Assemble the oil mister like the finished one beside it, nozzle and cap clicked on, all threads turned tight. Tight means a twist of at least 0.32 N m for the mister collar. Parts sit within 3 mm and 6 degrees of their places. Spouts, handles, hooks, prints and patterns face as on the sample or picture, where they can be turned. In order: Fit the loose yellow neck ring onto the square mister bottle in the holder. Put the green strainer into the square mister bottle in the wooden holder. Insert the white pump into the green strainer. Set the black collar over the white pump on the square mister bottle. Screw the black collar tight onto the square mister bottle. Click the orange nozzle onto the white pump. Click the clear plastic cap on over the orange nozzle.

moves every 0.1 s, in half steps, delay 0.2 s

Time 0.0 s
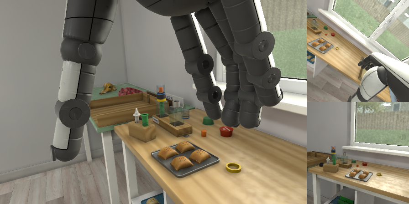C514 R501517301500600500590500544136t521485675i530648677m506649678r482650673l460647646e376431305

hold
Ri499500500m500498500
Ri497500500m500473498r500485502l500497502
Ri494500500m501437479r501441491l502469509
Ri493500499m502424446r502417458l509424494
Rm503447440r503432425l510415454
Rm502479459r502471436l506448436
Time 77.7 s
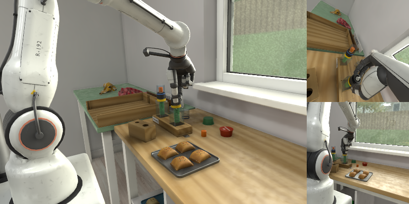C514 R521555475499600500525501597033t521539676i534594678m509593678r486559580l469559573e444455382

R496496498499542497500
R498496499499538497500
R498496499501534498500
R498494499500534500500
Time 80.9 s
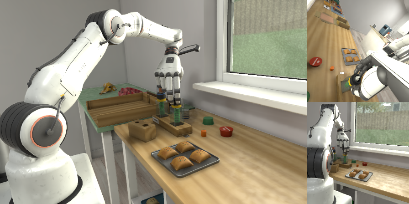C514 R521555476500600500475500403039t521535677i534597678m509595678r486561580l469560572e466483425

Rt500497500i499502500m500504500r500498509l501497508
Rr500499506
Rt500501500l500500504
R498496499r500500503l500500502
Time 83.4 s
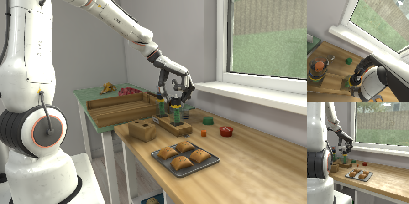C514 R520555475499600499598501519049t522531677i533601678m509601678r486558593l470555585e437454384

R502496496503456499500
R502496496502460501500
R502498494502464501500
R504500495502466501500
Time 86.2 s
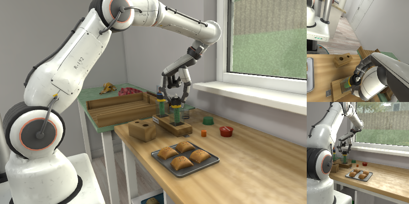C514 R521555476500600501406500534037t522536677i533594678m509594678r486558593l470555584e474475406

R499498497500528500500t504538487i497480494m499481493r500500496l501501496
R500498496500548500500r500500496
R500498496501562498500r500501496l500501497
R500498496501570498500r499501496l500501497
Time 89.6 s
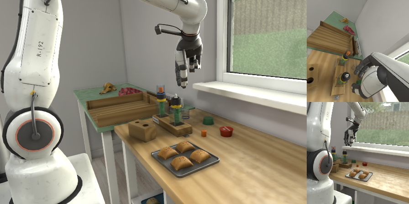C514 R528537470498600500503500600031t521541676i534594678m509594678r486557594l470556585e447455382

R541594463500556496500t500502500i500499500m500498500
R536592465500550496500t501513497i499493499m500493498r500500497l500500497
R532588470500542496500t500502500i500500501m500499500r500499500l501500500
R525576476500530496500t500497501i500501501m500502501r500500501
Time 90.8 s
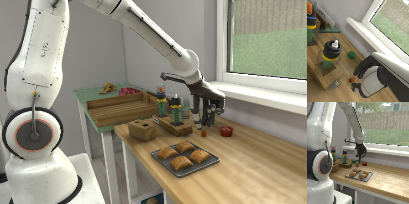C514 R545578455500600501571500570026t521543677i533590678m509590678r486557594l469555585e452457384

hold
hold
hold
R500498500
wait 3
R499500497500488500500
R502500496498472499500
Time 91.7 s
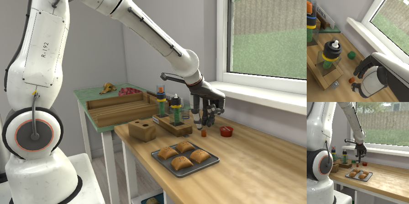C514 R546578456500600500571500571026t521543677i533590678m509590678r486557594l469555585e452457384

R503498497500460500500
R503498497500454500500
R503498497500446500500
R503500497501438503500
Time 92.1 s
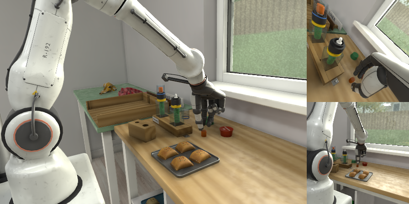C514 R546578455501600499560500580026t521543677i533590678m509590678r486557594l469555585e455458384

R505500498501430503500
R505500498501426503500
R505500498499426502500
R504502500499426502500
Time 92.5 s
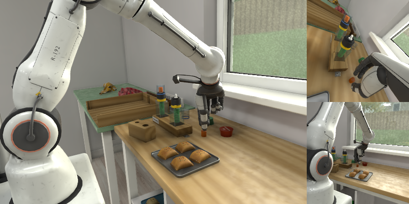C514 R547578456501600500513500599026t521543677i533590678m509590678r486557594l469555585e465462386

R503500499498428504500
R503500499498426504500
R502500501498430504500
R501502503497436503500
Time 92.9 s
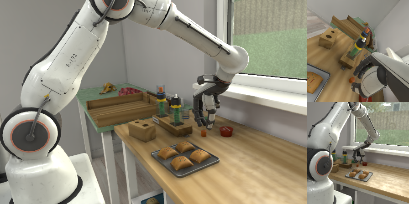C514 R548578456502600500464500593026t521543677i533590678m509590678r486557594l469555585e479472391

R501502503497444501500
R499502502497458501500
R498500499497476503500
R498500499497490503500
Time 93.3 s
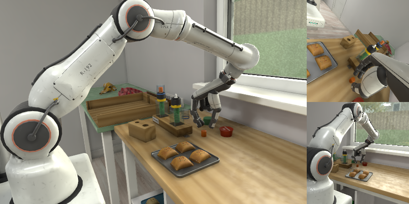C514 R549577457501600501423500563026t521543677i533590678m509590678r486557594l469555585e489483398

hold
hold
hold
hold
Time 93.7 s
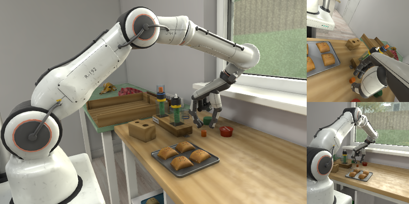C514 R549578457500600500413500550026t521543677i533590678m509590678r486557594l469555585e491487401

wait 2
R493514501501510498500t500498500i500502500m500502500
R486530503501516498500
R488538502500512500500
R496534500
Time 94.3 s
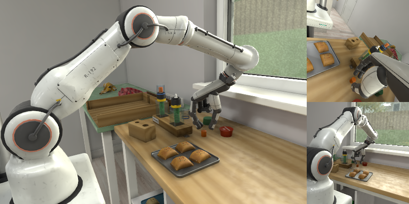C514 R548580458500600500416500554028t521542677i533591678m509591678r486557594l469555585e490486401

R498520499
R497506497
hold
hold
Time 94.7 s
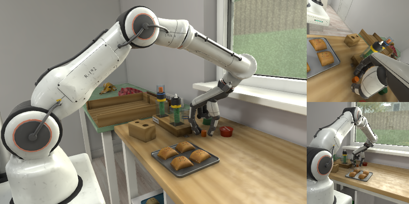C514 R547586458500600500418500557029t521541677i533592678m509591678r486557594l469555585e491487401

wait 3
Rt500506500i500494500m500496500
hold
Ri500493500m500495500
R498498499t500505500i500493499m500495500
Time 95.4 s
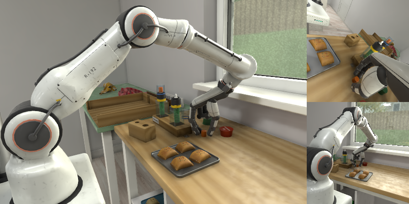C514 R547586458500600500418500557024t521544677i533589679m509589678r486557594l469555585e491486400

Rt500504500i500493499m500495500
Rt500499500i500499500m500495500
Rt500499500m500495500
Rt500505498i500498499m500499499l501500499
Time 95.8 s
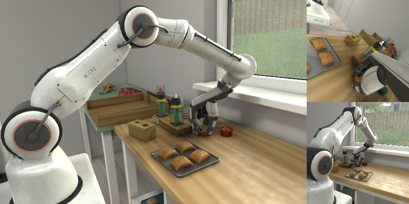C514 R547586458500600500418500557014t521548677i534582678m509583678r486557594l469555585e491486401

Rt501512497i499495498m500499498r500500497l501501497
Rt501512497r500500496l501501496
Rt501511497i499495498m500496498r500500496l501501496
Rt501511497i499494498m500495498r500500496l501501496
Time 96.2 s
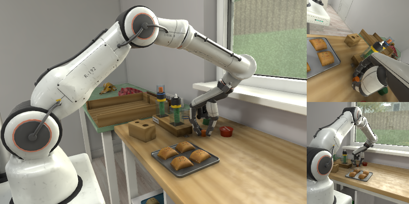C514 R547586458500600500418500557012t521549676i534582678m509583677r486557592l470556583e491486401

Rr500500496l501501497
Rr499500496l500501497
Rr499501496l500500497
Rr500501496l500501497
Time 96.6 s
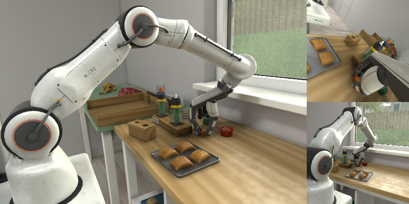C514 R547586458500600500418500557011t521550676i534582678m509582677r486557587l470557578e491486401

hold
R499486497r500501497l500501497
R499466497
R498438499501506498500r499502498l500501498
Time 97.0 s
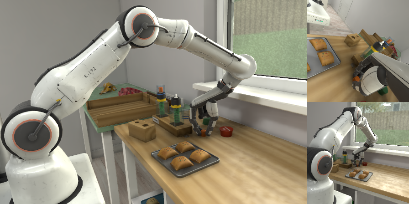C514 R547586458500600500418500557011t521550676i534582678m509582677r486558583l470558575e491486401

R495414502500512500500
R487398505500524500500
R482396507500540500500t501512497i499493498m500495498r500502499
R474400511502556501500t502514496i499492498m500494498
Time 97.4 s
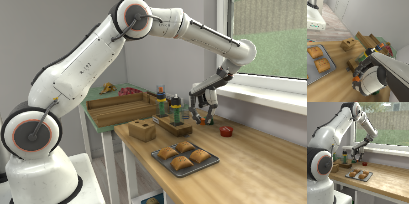C514 R546574458500600500420500561011t521550676i534582678m509582677r486560580l469559573e487481399

R468418515502568501500t502515496
R464438518502574501500
R464450519503578499500i498492497
R466458518501576498500m499493497
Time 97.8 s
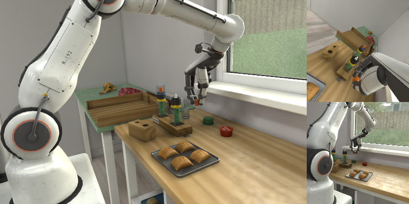C514 R540552462500600499457500590011t521550676i534582678m509582678r486561580l469559572e472467391

R467460517501570498500
R470464515503564497500
R473468513503556497500
R476472511501550498500
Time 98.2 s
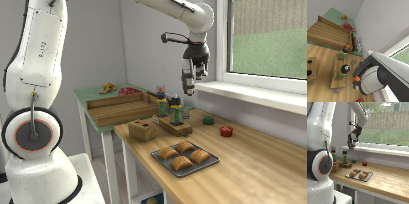C514 R534544465499600499506501600010t521550677i534582678m508582678r486561580l469559572e451456383

R478474510499546497500
R478476510499544497500
R478478510501542498500
R480478511501542498500
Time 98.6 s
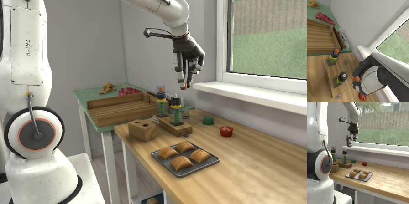C514 R528538468499600500549501587010t521550677i534582678m508582677r486561580l469559572e438453377

R480484511500542500500
R478498512500542500500
R478512512498540499500
R480520511499536497500
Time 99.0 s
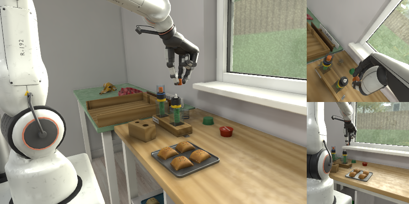C514 R524534471499600501574500567010t521550677i534582678m508582677r486561580l469559572e431452373

R483530510501528498500
R487530505500520500500
R493516501
R498502499
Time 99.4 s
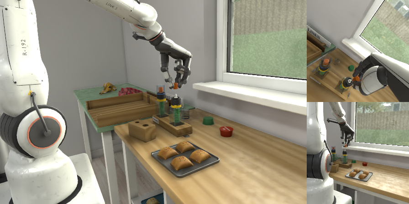C514 R520538473501600501588499548010t521550677i534582678m508582677r486561580l469559572e431452373

hold
hold
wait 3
R500508504t503517494i497490496
R502516510t503521493i497488496m500492496
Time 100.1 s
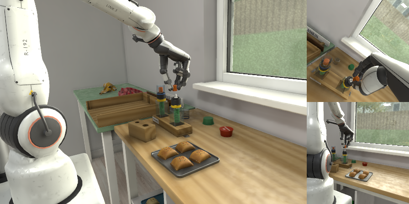C514 R519541473500600500590500544010t521550677i534582678m508582677r486561580l469559572e431452374

R501516507498500499500m500491496
R500512500t503521493
R499512497i497487495
R499512497
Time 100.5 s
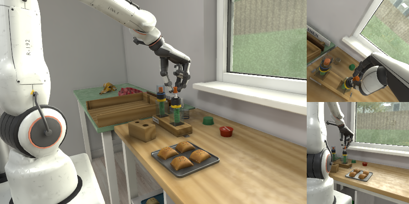C514 R520543475501600499590500544010t522551676i534582678m508582677r486561580l469559572e432452376

R501506498t502518494i498489496m500493497
Rt502516495m500494497
hold
hold
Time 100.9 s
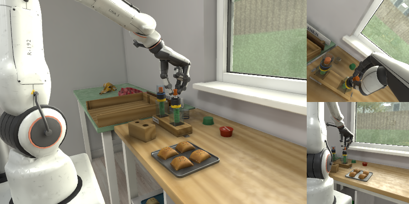C514 R520546475501600499590500544010t522551676i534582678m508582677r486561580l469559572e433452377

R499502497t503523492i497486495m500490496
R499506497t503527490i496485494m499488495
R499510497t503529489i496484494m499487494
R499514497t504532487i496482493m499485493
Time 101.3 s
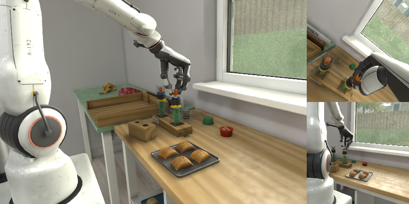C514 R520546475501600499590500544010t522551676i534581678m509582677r486561580l469559572e433452377

R499516497t505536485i496480492m500484492
R499516497
R497518497
R496522498
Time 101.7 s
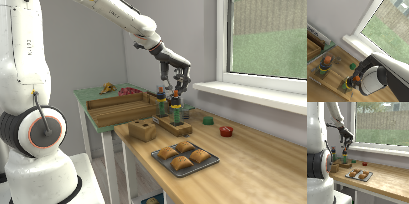C514 R520547475501600500590499544009t521552676i534581678m508581677r486561580l469559572e433452377

R498522499
R496524498
R496528498t504536485i496481493
R497532497
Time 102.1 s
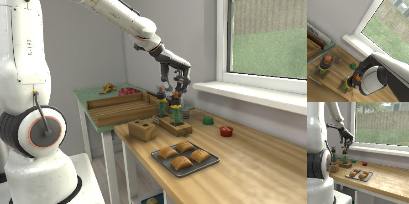C514 R520549475502600500590499544008t521552676i534581678m509581677r486561580l469559572e433452378

R497538497
R496542498498500504500
R496546498
R502500501500500500500
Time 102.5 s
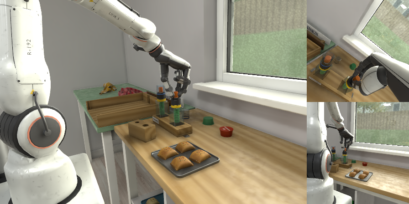C514 R520549475502600500590498544008t521552676i534581678m509581677r486561580l469559572e433452378

hold
hold
hold
hold
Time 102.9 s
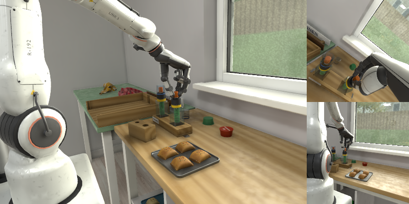C514 R520548476503600501589497545009t521552676i534581678m509582677r486561580l469559572e433453377

hold
R501502498t503522492i498488496m499490495
R501500498t500504499i500498499m500498499
R501498498t500499500i500501500m500501500
R501496498500498500500t500499500i499502500m500501500
R501496498500488500500t500499500i499502500m500502500
R502496496499474502500t500498500i499502500m500503500
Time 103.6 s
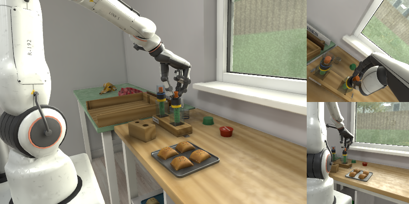C514 R520548475502600501590498545012t521550676i534583678m509583678r486561580l469559572e433452377

R500496494499466502500t500493500i500508500m501508500r500498503l501498503
R502496494499462502500t500487500i500513499m501514500r500496505l501497504
R500496494499464502500t501490500i500510499m500509500r500497509l501497508
R502498494501470503500t501495500i500504500m500503500r500499507
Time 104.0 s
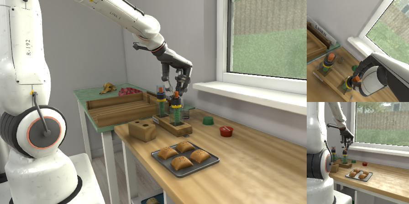C514 R520548475501600500581499559019t521547676i533587678m509587678r486561580l469559573e433452376

R502498496501478503500r500500506l500499505
R501498498502488501500
R499496497i500499500r500500503l501500503
Rr500500503
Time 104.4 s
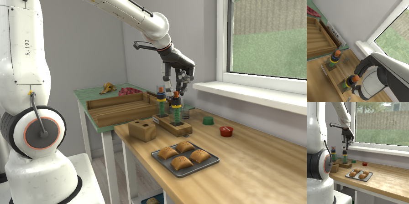C514 R521548475500600499565501576037t521537676i534596678m509596678r486558590l470556581e434452376

hold
Rl500500501
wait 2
R499478497
R500454500
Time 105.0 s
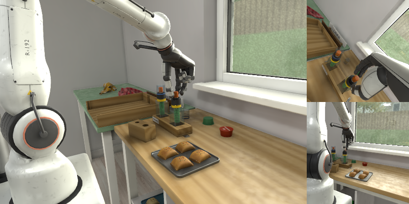C514 R521548474500600500564500577037t521537676i534595678m509595678r486558594l470555585e434452376

R503438508500502500500
R507438520499504502500t500497500i500503500m500503500
R513464540500508500500t500496500i500505500m500505500
R520498561500512500500t500496500
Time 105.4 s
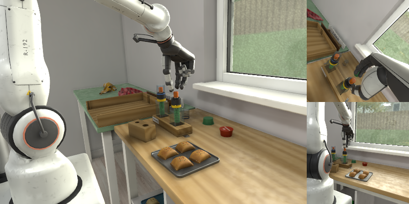C514 R521539475500600500564500577037t521537676i534595678m509595678r486558594l470555585e433452375

R526530578500516500500
R530548584501518498500
R527562585501516498500
R527570581503514499500
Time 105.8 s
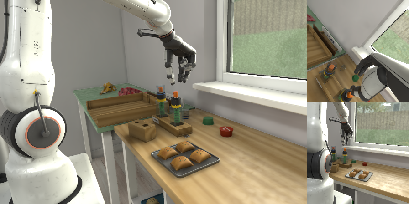C514 R525537488499600499571501571046t521533676i534600678m509600678r486558594l470555585e440454384

R524578571503514499500
R521584563503512497500
R517588553503508497500
R513584540503506497500
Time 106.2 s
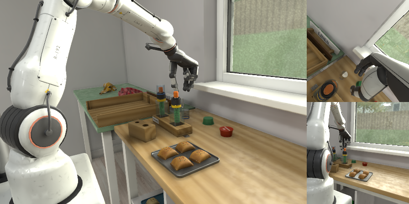C514 R531552506499600499579502562046t521533676i534600678m509600678r486558594l470555585e451461401

R511566526
R505546515
R500522504
hold
